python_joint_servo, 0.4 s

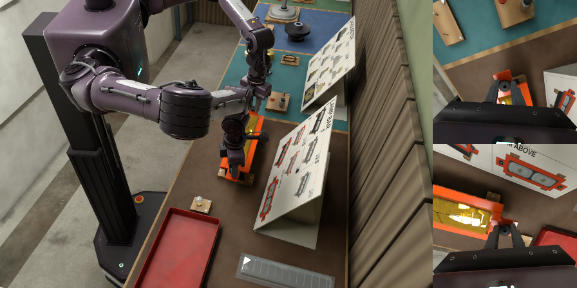R joints 107 33 -128 111 -58 3 -25, 423 -147 110, 1 0 -100, 16 -99 0, 24. L joints 92 36 -109 94 -72 1 22, 489 170 109, 0 0 -100, 81 -58 0, 24. Torso joints 827. Base. Camera 415 -850 950, -5 69 -72, 100 7 0
right.servo_j([1.859, 0.574, -2.228, 1.943, -1.020, 0.046, -0.432])
right.gripper.move(0.024)
left.servo_j([1.612, 0.633, -1.910, 1.643, -1.253, 0.011, 0.385])
left.gripper.move(0.024)
torso.move(0.827)
base.move(0.000, 0.000, 0.000)

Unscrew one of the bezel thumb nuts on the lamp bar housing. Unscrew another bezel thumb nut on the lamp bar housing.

right.servo_j([1.874, 0.561, -2.253, 1.947, -0.998, 0.057, -1.376])
right.gripper.move(0.018)
left.servo_j([1.617, 0.629, -1.919, 1.644, -1.246, 0.015, 1.342])
left.gripper.move(0.018)
torso.move(0.828)
